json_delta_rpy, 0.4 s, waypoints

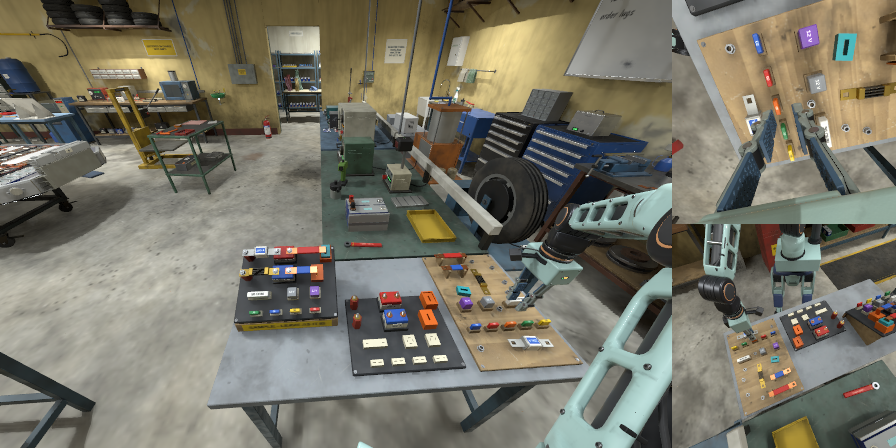R 565 -177 128, 0 1 -100, 90 44 0, 25. Base. Camera 1 168 691, 75 30 -59, 37 -93 0

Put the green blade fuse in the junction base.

{"arm": {"position": {"x": 13.1, "y": -66.2, "z": -45.1}, "rotation": {"roll": -0.3, "pitch": -0.2, "yaw": 0.0}}}
